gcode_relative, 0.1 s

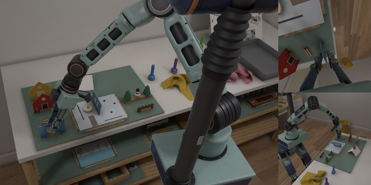R 302 492 65, -8 43 -90, -98 -18 0, 22. Base. Camera -451 427 884, 71 -26 -66, -27 -96 8

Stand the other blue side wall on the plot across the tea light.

G91 G1 X0.0 Y0.0 Z0.0 A0.0 B0.0 C0.0 S0.0
